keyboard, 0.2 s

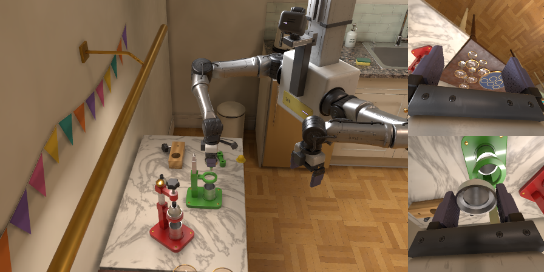R 33 1054 1320, 0 100 0, -5 0 -100, 59. L 341 830 964, 0 100 0, 44 0 -90, 94. Base. Camera 2057, 0 57 82, 100 0 0

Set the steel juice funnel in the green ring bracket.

R> a5 f4 s17 x10
